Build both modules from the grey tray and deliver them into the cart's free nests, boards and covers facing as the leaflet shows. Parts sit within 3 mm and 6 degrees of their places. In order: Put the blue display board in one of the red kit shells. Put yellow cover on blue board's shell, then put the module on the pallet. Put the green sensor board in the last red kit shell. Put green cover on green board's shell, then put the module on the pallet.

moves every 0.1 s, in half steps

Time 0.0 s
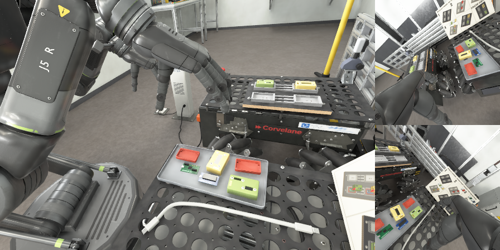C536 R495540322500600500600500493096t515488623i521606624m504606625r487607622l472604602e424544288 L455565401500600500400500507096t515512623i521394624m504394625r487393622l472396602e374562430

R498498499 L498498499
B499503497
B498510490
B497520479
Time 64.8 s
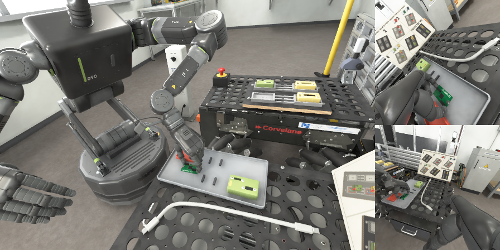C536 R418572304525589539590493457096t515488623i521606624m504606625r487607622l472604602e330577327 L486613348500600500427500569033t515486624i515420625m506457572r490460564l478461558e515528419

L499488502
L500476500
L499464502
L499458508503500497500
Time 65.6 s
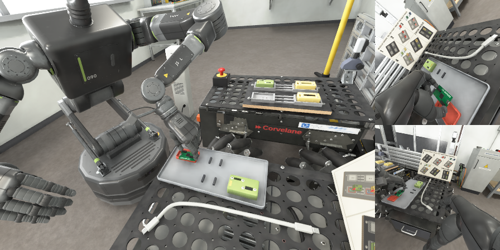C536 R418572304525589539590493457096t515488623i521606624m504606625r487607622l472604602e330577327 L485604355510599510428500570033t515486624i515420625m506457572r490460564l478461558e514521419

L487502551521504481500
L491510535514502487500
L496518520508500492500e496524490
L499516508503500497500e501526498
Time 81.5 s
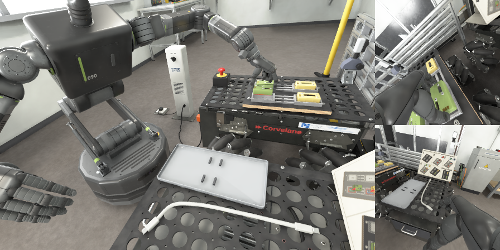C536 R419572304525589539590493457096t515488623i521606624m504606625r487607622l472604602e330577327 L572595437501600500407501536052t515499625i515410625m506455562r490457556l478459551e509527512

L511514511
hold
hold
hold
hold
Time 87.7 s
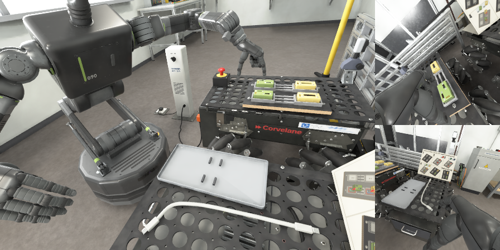C536 R419572304525589539590493457096t515488623i521606624m504606625r487607622l472604602e330577327 L557578439502600500407502537062t515505624i515401625m506456574r490460566l479461559e501530521

hold
hold
hold
hold
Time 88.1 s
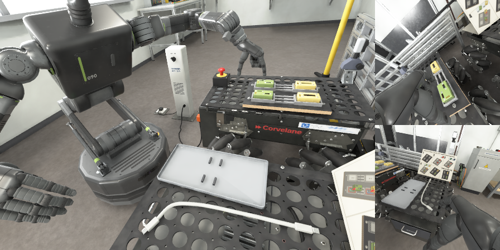C536 R419572304525589539590493457096t515488623i521606624m504606625r487607622l472604602e330577327 L557578439501600500407501537062t515505624i515401625m506456574r490460566l479461559e501530521

hold
hold
hold
hold
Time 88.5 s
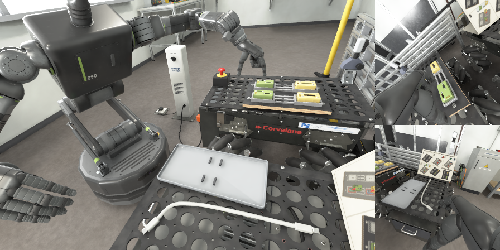C536 R419572304525589539590493457096t515488623i521606624m504606625r487607622l472604602e330577327 L557578439501600500407501537062t515505624i515401625m506456574r490460566l479461559e501530521

done
